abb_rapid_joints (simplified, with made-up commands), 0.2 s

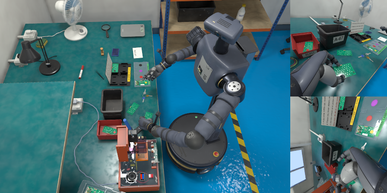R joints -41 26 5 140 15 -33 146, 398 -238 207, 81 59 5, 39 -48 -78, 29, tips 15 16 124, 15 77 125, 6 43 74, -10 40 66, -21 39 59. L joints 74 30 -121 86 3 11 122, 467 -9 64, -40 -56 -72, -82 58 0, 19, tips 15 -23 124, 15 -70 125, 7 -45 63, -10 -43 56, -22 -42 51. Torso joints 738. Base. Camera 760 838 1542, -19 -56 -81, -95 32 0
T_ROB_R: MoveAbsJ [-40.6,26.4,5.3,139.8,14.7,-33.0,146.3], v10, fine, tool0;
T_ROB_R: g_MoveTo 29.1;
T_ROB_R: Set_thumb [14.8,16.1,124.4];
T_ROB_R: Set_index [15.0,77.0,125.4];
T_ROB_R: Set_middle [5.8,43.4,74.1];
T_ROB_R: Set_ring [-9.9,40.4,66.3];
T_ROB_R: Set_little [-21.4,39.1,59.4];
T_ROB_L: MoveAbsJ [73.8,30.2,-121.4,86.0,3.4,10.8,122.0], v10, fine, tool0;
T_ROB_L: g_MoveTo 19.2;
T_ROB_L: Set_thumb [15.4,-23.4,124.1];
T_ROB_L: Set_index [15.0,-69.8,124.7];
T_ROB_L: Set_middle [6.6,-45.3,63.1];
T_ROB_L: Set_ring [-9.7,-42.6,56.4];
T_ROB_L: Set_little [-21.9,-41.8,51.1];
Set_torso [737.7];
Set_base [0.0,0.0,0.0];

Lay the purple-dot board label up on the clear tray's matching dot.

T_ROB_R: MoveAbsJ [-40.6,26.4,5.2,139.6,14.7,-32.8,146.3], v10, fine, tool0;
T_ROB_R: Set_thumb [14.9,16.1,124.4];
T_ROB_R: Set_index [14.5,77.1,125.3];
T_ROB_R: Set_middle [5.8,43.3,74.1];
T_ROB_R: Set_ring [-9.9,40.4,66.4];
T_ROB_R: Set_little [-20.9,39.1,59.1];
T_ROB_L: MoveAbsJ [76.4,30.8,-122.5,88.2,4.2,10.7,123.4], v60, fine, tool0;
T_ROB_L: g_MoveTo 4.0;
T_ROB_L: Set_thumb [15.8,-31.7,122.2];
T_ROB_L: Set_index [16.0,-61.9,122.9];
T_ROB_L: Set_middle [6.6,-44.6,63.7];
T_ROB_L: Set_ring [-9.7,-42.6,57.0];
T_ROB_L: Set_little [-21.6,-41.7,51.1];
Set_base [0.1,0.0,0.0];
